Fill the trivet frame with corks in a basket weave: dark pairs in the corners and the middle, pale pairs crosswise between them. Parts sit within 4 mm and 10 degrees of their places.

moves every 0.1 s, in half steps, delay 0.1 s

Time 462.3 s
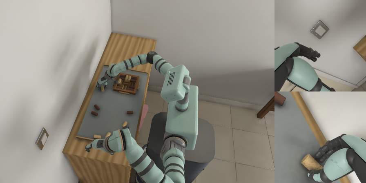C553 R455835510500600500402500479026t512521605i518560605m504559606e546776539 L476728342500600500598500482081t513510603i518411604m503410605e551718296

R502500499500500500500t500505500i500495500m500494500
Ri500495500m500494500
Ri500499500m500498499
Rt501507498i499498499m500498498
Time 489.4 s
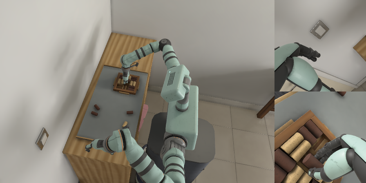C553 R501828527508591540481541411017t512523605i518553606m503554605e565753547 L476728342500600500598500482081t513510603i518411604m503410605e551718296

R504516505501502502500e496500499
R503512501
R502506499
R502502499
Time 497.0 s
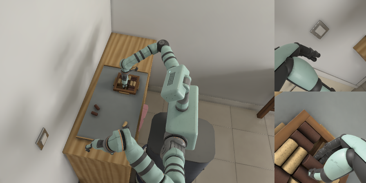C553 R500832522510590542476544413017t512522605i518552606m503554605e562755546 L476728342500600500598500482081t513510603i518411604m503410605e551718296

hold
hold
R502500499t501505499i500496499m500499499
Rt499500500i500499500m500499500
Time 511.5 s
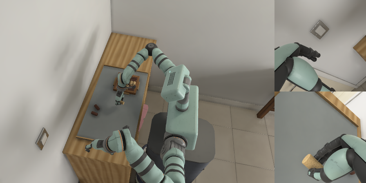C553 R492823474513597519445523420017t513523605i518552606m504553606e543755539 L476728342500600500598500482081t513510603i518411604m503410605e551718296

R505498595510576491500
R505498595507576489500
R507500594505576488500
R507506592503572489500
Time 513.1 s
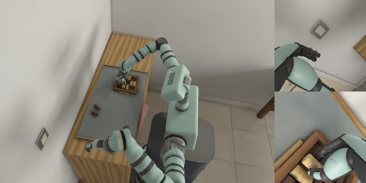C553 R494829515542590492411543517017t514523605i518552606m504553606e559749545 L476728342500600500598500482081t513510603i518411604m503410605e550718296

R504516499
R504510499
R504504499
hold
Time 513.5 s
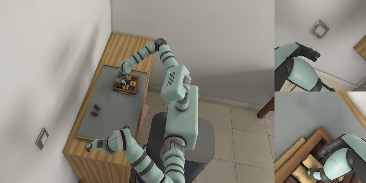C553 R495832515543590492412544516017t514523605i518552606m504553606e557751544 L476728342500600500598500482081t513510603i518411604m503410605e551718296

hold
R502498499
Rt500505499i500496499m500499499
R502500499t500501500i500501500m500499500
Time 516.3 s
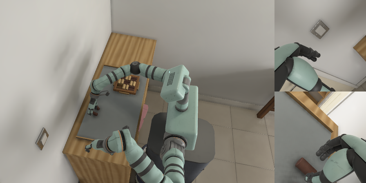C553 R446829453500600500460500408039t513513605i518565605m504565606e517775510 L476728342500600500598500482081t513510603i518411604m503410605e551718296

hold
hold
R504514501t500504500i500497500m500497500
R504528501t500506500i500495500m500494500
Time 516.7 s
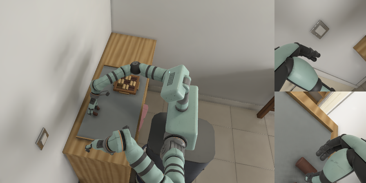C553 R446829454500600500460500409039t513513605i518565605m504565606e517775510 L476728342500600500598500482081t513510603i518411604m503410605e551718296

R504526501i500495500
R503518501t500505500i500495500m500494500
R503510501t500505500i500495500m500494500
Rt500506500i500495500m500494500
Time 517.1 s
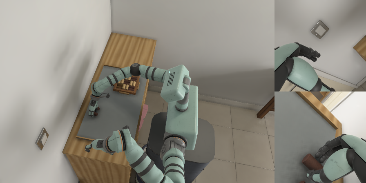C553 R446835454500600500460500409026t513519605i518559605m504558606e517779509 L476728342500600500598500482081t513510603i518411604m503410605e551718296

Rt500506499i500495500m500494499
Rt500506499i500495500m500494499
Rt499501499i500497500m500499499
R503494501t500505499i500498499m500498499
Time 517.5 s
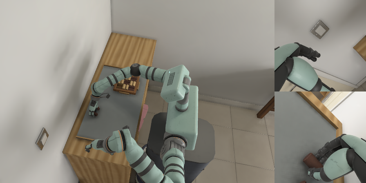C553 R446836454500600500460500409018t513523605i518554606m504553606e517779509 L476728342500600500598500482081t513510603i518411604m503410605e551718296

R503482501t500510497i500496498
R503470503m500497499
R507454508500498500500
R514444518501498497500m500496499
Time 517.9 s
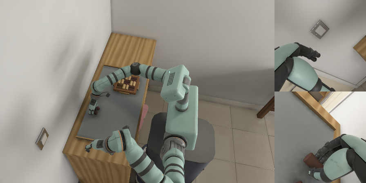C553 R446831454500600500460500408017t513524604i518554605m504554605e517777510 L476728342500600500598500482081t513510603i518411604m503410605e551718296

R534454546507496496500e518462536
R553472573513492494500
R566484592517488493500
R573494602518488492500
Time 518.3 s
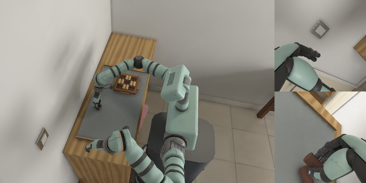C553 R455823466502600508464508407017t513524604i518554605m504554606e522770519 L476728342500600500598500482081t513510603i518411604m503410605e551718296

R574498606520488491500
R575500608520488491500
R576500606520488491500
R576502606520488491500e562470541
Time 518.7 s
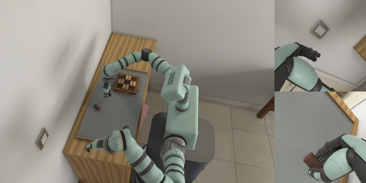C553 R470823491506597523473524407017t513524604i518554605m503554606e535765533 L476728342500600500598500482081t513510603i518411604m503410605e551718296

R573508602521490493500
R568514594519490494500
R552514571513492494500
R534512546509496495500
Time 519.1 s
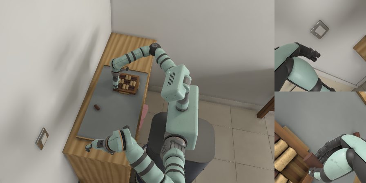C553 R485825513507593537482537409017t513524604i518554605m503554606e549759542 L476728342500600500598500482081t513510603i518411604m503410605e551718296

R516506522506498498500
R506500504
hold
hold
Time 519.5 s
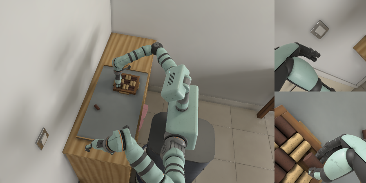C553 R487827517507591540483540410017t513524604i518554605m503554606e552759543 L476728342500600500598500482081t513510603i518411604m503410605e551718296

hold
hold
R503506503496494501500
R504514505494488502500
R504516505494490502500
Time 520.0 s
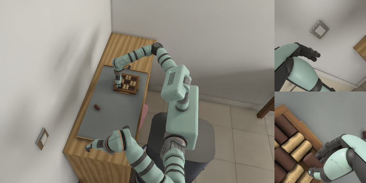C553 R488828518506592538486539409017t513524604i518554605m503554606e552759543 L476728342500600500598500482081t513510603i518411604m503410605e551718296

R504514505
R503510503
R501506502
hold
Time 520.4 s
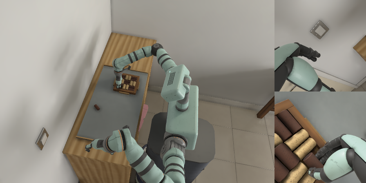C553 R488831519504593537489537408017t513524604i518554605m504553606e553761543 L476728342500600500598500482081t513510603i518411604m503410605e551718296

R502500499
hold
hold
R502500499t501504499i500498499m500498499
R502502499t500501500i500501500m500501500
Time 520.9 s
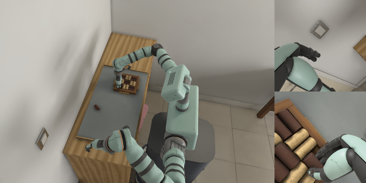C553 R488832519504593536489537408017t513524604i518554605m504553606e553762543 L476728342500600500598500482081t513510603i518411604m503410605e551718296

Rt500499500
Rt499499500i500502500m500503500
R502498499t499499499i500503500m500504500
R502496499t499498499i500503500m500505500
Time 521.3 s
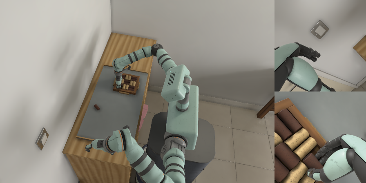C553 R488832519504593536489537408020t514521605i518555605m504552605e553762543 L476728342500600500598500482081t513510603i518411604m503410605e551718296

R502488499t499492500i500509501m500515501
R501478497t499491500i500507500m500517500
R497466490500502500500t500495500i500505500m500516500
R487460479496508501500t500499500m500508500
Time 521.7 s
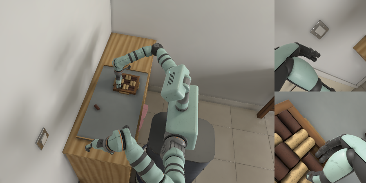C553 R488830519504593537489537408035t513515604i518563605m504563605e553761543 L476728342500600500598500482081t513510603i518411604m503410605e551718296

R464466453490520503500m500499500
R441478427485532505500m500495500
R425488411481540506500
R417494401478546509500i500501500e436516466
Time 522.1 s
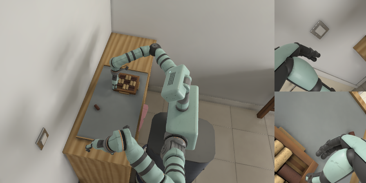C553 R480823508508595529475530408040t513514604i518564605m504568605e547760541 L476728342500600500598500482081t513510603i518411604m503410605e551718296

R417498394478546511500
R419500394480546515500
R421510399482546516500
R427520406484542516500
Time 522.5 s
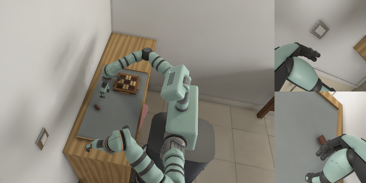C553 R462823484508599511442514419039t512514604i518565605m504565605e534764532 L476728342500600500598500482081t513510603i518411604m503410605e551718296

R447522429488532514500
R469520455493520511500
R485512480496510506500
hold
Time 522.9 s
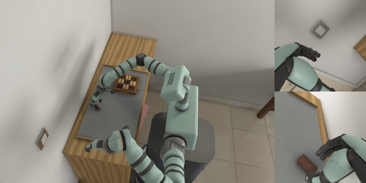C553 R449828468501600501424501435039t512514604i518565605m504565605e525769524 L476728342500600500598500482081t513510603i518411604m503410605e551718296

hold
R503496501501500502500
hold
hold
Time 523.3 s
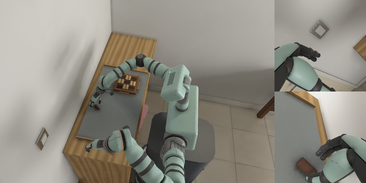C553 R449829467500600500423500436039t513514604i518565605m504565605e525770523 L476728342500600500598500482081t513510603i518411604m503410605e551718296

R504514501t500502500i500498500m500498500
R504530501t500504500i500496500m500496500
R504528501t500504500i500496500m500496500
R502518499t500504500i500496500m500496500
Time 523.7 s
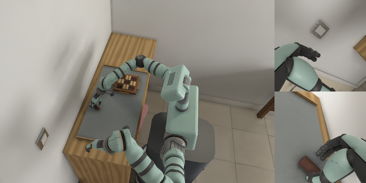C553 R449832467500600500423500436036t513515604i518563605m504564605e525772523 L476728342500600500598500482081t513510603i518411604m503410605e551718296

R502508499t500504500i500496500m500496500
Ri500496500m500496500
Rt500504500i500496500m500496500
Rt500504500i500496500m500496500
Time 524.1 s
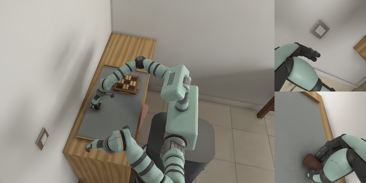C553 R449835467500600500423500436026t513520604i518558605m504559605e525773522 L476728342500600500598500482081t513510603i518411604m503410605e551718296

R503498501t500504500i500496500m500496500
R503496501t500504500i500496500m500496500
R503484501t500499500i500500501m500498500
R503468501t500503499i500499500m500500499
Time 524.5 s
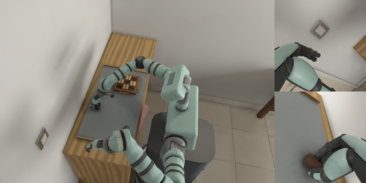C553 R449835467500600500423500436019t513523605i518554605m504554605e525773522 L476728342500600500598500482081t513510603i518411604m503410605e551718296

R509454508500496500500t501508498i499496498m500499499
R518446517502492499500
R536454541503482497500t500508498i500495498m500497499
R557470566503470495500i500495499
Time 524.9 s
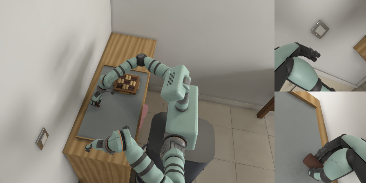C553 R451827469500600501425500434018t513524604i517554605m504555605e527768525 L476728342500600500598500482081t513510603i518411604m503410605e551718296

R573486583503462495500e558488549
R583496593504458494500
R586500596507458496500m500497500
R585500594507456496500
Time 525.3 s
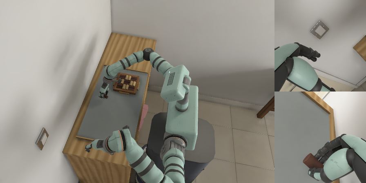C553 R465823486502600504445505417018t513524604i518554605m504554605e540765536 L476728342500600500598500482081t513510603i518411604m503410605e550718296

R582506591506458494500
R576512585507462496500
R558514563505470496500
R538514540503482497500
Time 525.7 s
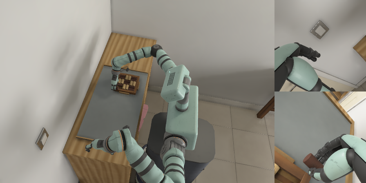C553 R482825507502599510473510404018t513524604i518554605m503554605e554764544 L476728342500600500598500482081t513510603i518411604m503410605e550718296

R519508519501492497500
R506500506
hold
hold
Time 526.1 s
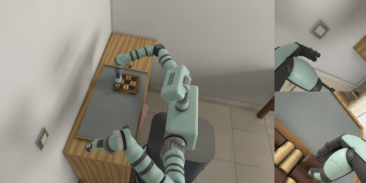C553 R487827513502599511482512402018t513524604i518554605m503554605e557764545 L476728342500600500598500482081t513510603i518411604m503410605e550718296

hold
hold
R504504499501498502500
R504510501501498504500
R503510501501498502500
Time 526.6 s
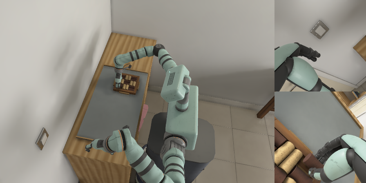C553 R487827513502599512482512402018t513524604i518554605m503554605e557764545 L476728342500600500598500482081t513510603i518411604m503410605e550718296

R503510501
R502508499
R502504499
hold
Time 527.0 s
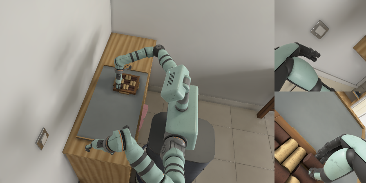C553 R487830513501599512483512402018t513524604i518554605m503554605e557765545 L476728342500600500598500482081t513510603i518411604m503410605e550718296

hold
hold
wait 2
R501496497i500496499m500496498
hold
